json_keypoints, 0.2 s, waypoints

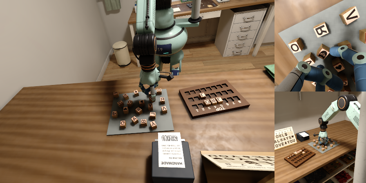R 570 63 875, -1 0 -100, 80 -60 0, 40, tips 0 28 102, 25 14 147, -23 13 147. Camera 1024 230 1356, -64 -35 -68, -32 93 -17
{"arm": {"points": [570.4, 63.5, 995.1, 545.6, 81.2, 875.3, 593.7, 45.6, 875.0], "thumb": [0.0, 28.4, 102.4], "index": [25.0, 14.3, 146.6], "middle": [-23.0, 13.5, 146.6]}}

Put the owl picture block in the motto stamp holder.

{"arm": {"points": [568.6, 62.5, 975.1, 543.8, 80.8, 855.3, 591.7, 44.8, 855.0], "thumb": [0.0, 28.3, 101.8], "index": [25.3, 14.6, 146.5], "middle": [-23.7, 13.0, 146.0]}}
